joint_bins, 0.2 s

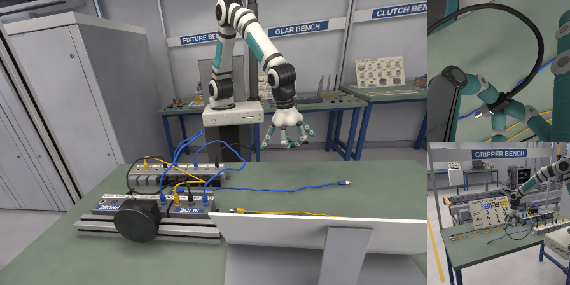R joints -29 18 114 11 44 15, 473 271 138, 0 15 -99, 99 11 2, 12, tips 0 -14 132, 100 -32 140, 8 11 132, -8 12 132, -98 -32 141. Torso joints 659. Base. Camera 1152 87 473, -90 -14 -41, -10 99 -11

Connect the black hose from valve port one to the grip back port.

140 119 148 148 116 123 0 128 128 128 128 128 128 128 128 128 128 128 128 128 128 128 128 128 128 128
